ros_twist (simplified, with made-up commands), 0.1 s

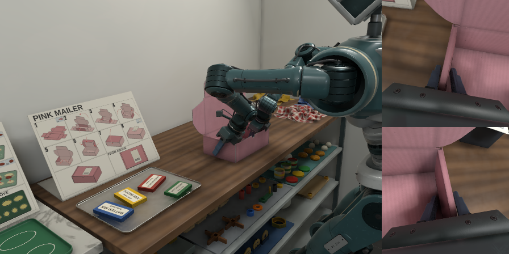R 499 -133 806, 49 -32 -81, -3 -94 35, 38. L 512 115 808, 52 17 -84, -1 -98 -21, 24. Base. Camera -240 1124 1340, 63 -71 -32, -76 -65 -4

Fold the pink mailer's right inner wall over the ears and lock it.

right_twist: {linear: {x: 0.000, y: 0.000, z: 0.000}, angular: {x: 0.00, y: 0.00, z: 0.00}}
right_gripper: {position: 0.034}
left_twist: {linear: {x: 0.000, y: 0.000, z: 0.000}, angular: {x: 0.00, y: 0.00, z: 0.00}}
left_gripper: {position: 0.024}
cmd_vel: {linear: {x: 0.000, y: 0.000}, angular: {z: 0.00}}
